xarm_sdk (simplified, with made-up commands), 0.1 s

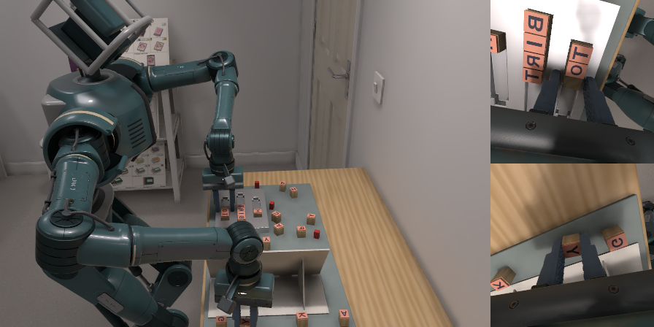R 385 -473 34, -1 0 -100, -98 19 1, 21. L 346 -57 40, 0 0 -100, -100 2 0, 31. Base. Camera 373 -1108 751, 3 88 -48, 100 -5 -3
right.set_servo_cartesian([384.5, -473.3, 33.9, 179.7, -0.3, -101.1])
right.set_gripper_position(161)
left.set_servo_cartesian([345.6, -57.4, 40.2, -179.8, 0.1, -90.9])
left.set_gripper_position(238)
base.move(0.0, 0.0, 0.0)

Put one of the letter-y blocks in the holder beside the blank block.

right.set_servo_cartesian([384.5, -473.3, 65.9, 179.7, -0.3, -96.1])
right.set_gripper_position(0)
left.set_servo_cartesian([346.1, -44.9, 65.2, -179.8, 0.1, -96.4])
